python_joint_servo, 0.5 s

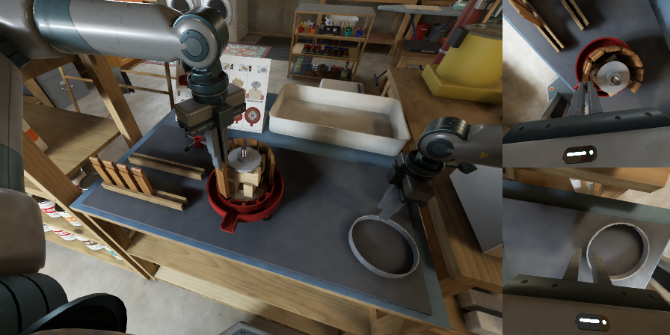R joints 101 46 -114 113 -89 72 -24, 559 -246 60, 1 0 -100, -100 1 -1, 24. L joints 114 46 -98 128 108 -87 -40, 457 196 228, 0 0 -100, 86 -51 0, 8. Torso joints 656. Base. Head 17 46. Camera 133 23 582, 66 20 -72, 29 -96 0
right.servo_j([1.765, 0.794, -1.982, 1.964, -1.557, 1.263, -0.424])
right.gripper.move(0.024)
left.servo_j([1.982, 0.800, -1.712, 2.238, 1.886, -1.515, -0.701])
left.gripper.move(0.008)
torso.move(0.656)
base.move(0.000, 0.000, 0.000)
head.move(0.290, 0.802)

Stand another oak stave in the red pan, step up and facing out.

left.servo_j([1.960, 0.800, -1.722, 2.248, 1.858, -1.501, -0.692])
left.gripper.move(0.000)
